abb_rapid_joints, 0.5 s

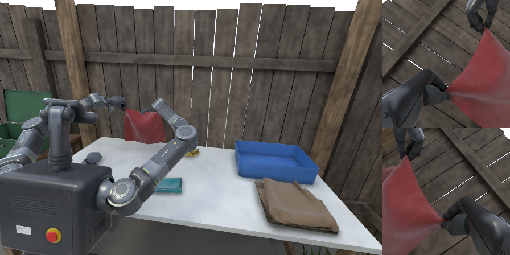R joints 127 32 -92 75 63 -39 25, 754 -125 320, 67 1 -74, 65 48 59, 0, tips 14 41 125, 22 51 126, 5 50 126, -12 47 121, -28 49 109. L joints 120 32 -81 75 60 -46 20, 751 127 315, 65 -1 -76, -66 48 -57, 0, tips 13 -42 126, 17 -55 126, 2 -53 127, -13 -47 121, -27 -48 110. Torso joints 144. Base. Camera -361 -491 641, 93 12 -35, 14 -99 4
T_ROB_R: MoveAbsJ [127.0,32.4,-92.3,75.2,63.1,-39.1,24.6], vmax, fine, tool0;
T_ROB_R: g_MoveTo 0.0;
T_ROB_R: Set_thumb [14.5,41.4,124.6];
T_ROB_R: Set_index [21.6,51.4,126.0];
T_ROB_R: Set_middle [4.8,49.8,125.6];
T_ROB_R: Set_ring [-12.2,47.0,121.4];
T_ROB_R: Set_little [-27.6,48.7,108.7];
T_ROB_L: MoveAbsJ [120.5,32.2,-81.0,75.4,60.2,-45.6,20.0], vmax, fine, tool0;
T_ROB_L: g_MoveTo 0.0;
T_ROB_L: Set_thumb [13.2,-41.7,125.7];
T_ROB_L: Set_index [16.6,-55.3,126.4];
T_ROB_L: Set_middle [1.7,-52.9,127.3];
T_ROB_L: Set_ring [-12.7,-47.2,121.4];
T_ROB_L: Set_little [-27.3,-48.4,109.6];
Set_torso [143.6];
Set_base [0.0,0.0,0.0];

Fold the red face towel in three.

T_ROB_R: MoveAbsJ [126.7,31.8,-92.5,74.7,62.0,-39.2,25.7], vmax, fine, tool0;
T_ROB_R: g_MoveTo 0.2;
T_ROB_R: Set_thumb [20.4,78.3,103.5];
T_ROB_R: Set_index [18.9,28.5,115.0];
T_ROB_R: Set_middle [5.0,39.4,119.9];
T_ROB_R: Set_ring [-12.2,46.9,121.4];
T_ROB_R: Set_little [-27.5,48.7,108.7];
T_ROB_L: MoveAbsJ [120.2,31.7,-81.2,75.1,57.9,-45.3,21.5], vmax, fine, tool0;
T_ROB_L: Set_thumb [18.5,-76.8,109.5];
T_ROB_L: Set_index [19.9,-35.3,118.3];
T_ROB_L: Set_middle [4.5,-40.7,120.6];
T_ROB_L: Set_ring [-12.7,-47.9,121.4];
T_ROB_L: Set_little [-27.2,-48.4,109.6];
